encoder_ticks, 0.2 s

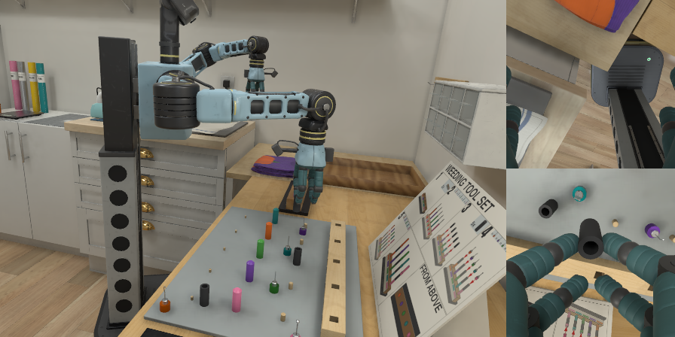R joints 78 96 -75 105 91 -92 -71, 376 -495 157, 0 -1 -100, 18 98 -1, 13, tips 18 -15 131, 19 15 131, -19 11 129, -19 -10 130. L joints 131 58 -107 115 -63 98 -35, 393 223 299, 0 0 -100, 0 -100 0, 112, tips 19 66 131, 19 -66 131, -19 -66 131, -19 66 131. Torso joints 622. Base. Camera 66 -1250 466, 22 93 -29, 98 -21 6
2931,3141,1189,3241,3084,1002,1245,13,18,-15,131,19,15,131,-19,11,129,-19,-10,130,3542,2713,831,3357,1330,3166,1653,112,19,66,131,19,-66,131,-19,-66,131,-19,66,131,622,0,0,2048

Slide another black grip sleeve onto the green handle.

2946,3029,1229,3293,3089,947,1397,0,18,-11,130,19,9,129,-19,9,129,-19,-8,129,3542,2714,831,3357,1330,3166,1653,112,19,66,131,19,-66,131,-19,-66,131,-19,66,131,622,0,0,2048
